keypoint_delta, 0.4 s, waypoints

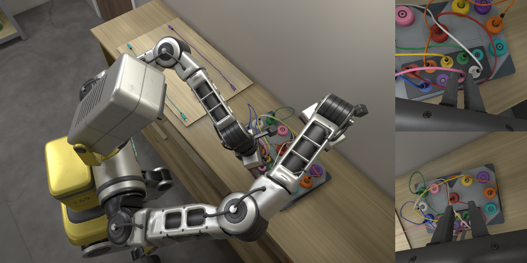R 316 693 395, 18 95 25, 50 13 -86, 24. L 198 837 390, 51 86 3, 7 -1 -100, 11. Base. Camera 928, -1 86 51, 100 1 0

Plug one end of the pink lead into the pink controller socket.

R499500500502500500502500500 L500512499498500510500500489 B500500500
